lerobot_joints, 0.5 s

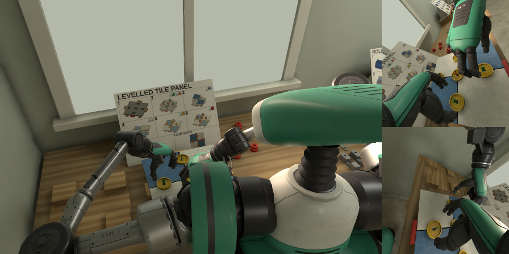R joints 117 4 -106 114 -104 40 -133, 285 201 120, 0 0 -100, 27 96 0, 64, tips 15 7 124, 24 86 126, 7 87 125, -10 41 66, -22 39 59. L joints 118 109 -111 133 99 -61 -24, 356 316 122, 0 1 -100, -71 71 0, 64, tips 15 -7 124, 23 -86 126, 6 -86 125, -10 -40 66, -21 -39 59. Torso joints 250. Base. Camera -300 258 798, 80 -5 -60, -6 -100 0
{"right_j1.pos": 117.0, "right_j2.pos": 3.7, "right_j3.pos": -105.5, "right_j4.pos": 113.6, "right_j5.pos": -104.5, "right_j6.pos": 39.9, "right_j7.pos": -132.8, "right_grip.pos": 67, "right_thumb_x.pos": 15.2, "right_thumb_y.pos": 7.3, "right_thumb_z.pos": 124.4, "right_index_x.pos": 24.2, "right_index_y.pos": 86.2, "right_index_z.pos": 125.5, "right_middle_x.pos": 6.6, "right_middle_y.pos": 86.5, "right_middle_z.pos": 125.4, "right_ring_x.pos": -10.1, "right_ring_y.pos": 40.7, "right_ring_z.pos": 65.8, "right_little_x.pos": -21.8, "right_little_y.pos": 38.9, "right_little_z.pos": 59.1, "left_j1.pos": 118.5, "left_j2.pos": 109.5, "left_j3.pos": -110.5, "left_j4.pos": 132.6, "left_j5.pos": 98.7, "left_j6.pos": -60.5, "left_j7.pos": -24.3, "left_grip.pos": 67, "left_thumb_x.pos": 14.9, "left_thumb_y.pos": -7.0, "left_thumb_z.pos": 124.4, "left_index_x.pos": 23.4, "left_index_y.pos": -86.1, "left_index_z.pos": 125.6, "left_middle_x.pos": 6.3, "left_middle_y.pos": -86.3, "left_middle_z.pos": 125.5, "left_ring_x.pos": -10.2, "left_ring_y.pos": -40.3, "left_ring_z.pos": 65.7, "left_little_x.pos": -21.1, "left_little_y.pos": -38.7, "left_little_z.pos": 59.2, "t1.pos": 250.2, "forward.pos": 0.0, "left.pos": 0.0, "turn_left.pos": 0.0}

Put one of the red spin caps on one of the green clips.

{"right_j1.pos": 118.5, "right_j2.pos": 12.0, "right_j3.pos": -106.9, "right_j4.pos": 120.9, "right_j5.pos": -108.3, "right_j6.pos": 41.8, "right_j7.pos": -126.4, "right_grip.pos": 67, "right_thumb_x.pos": 15.5, "right_thumb_y.pos": 7.6, "right_thumb_z.pos": 124.4, "right_index_x.pos": 24.2, "right_index_y.pos": 86.4, "right_index_z.pos": 125.5, "right_middle_x.pos": 6.6, "right_middle_y.pos": 86.8, "right_middle_z.pos": 125.4, "right_ring_x.pos": -10.1, "right_ring_y.pos": 40.6, "right_ring_z.pos": 65.3, "right_little_x.pos": -21.5, "right_little_y.pos": 39.2, "right_little_z.pos": 59.3, "left_j1.pos": 118.5, "left_j2.pos": 109.4, "left_j3.pos": -110.5, "left_j4.pos": 132.6, "left_j5.pos": 98.7, "left_j6.pos": -60.5, "left_j7.pos": -24.1, "left_grip.pos": 59, "left_thumb_x.pos": 14.9, "left_thumb_y.pos": -8.5, "left_thumb_z.pos": 124.4, "left_index_x.pos": 23.4, "left_index_y.pos": -86.7, "left_index_z.pos": 125.6, "left_middle_x.pos": 6.3, "left_middle_y.pos": -84.8, "left_middle_z.pos": 125.5, "left_ring_x.pos": -10.3, "left_ring_y.pos": -40.3, "left_ring_z.pos": 65.7, "left_little_x.pos": -21.4, "left_little_y.pos": -38.8, "left_little_z.pos": 58.8, "t1.pos": 250.2, "forward.pos": 0.0, "left.pos": 0.1, "turn_left.pos": 0.0}
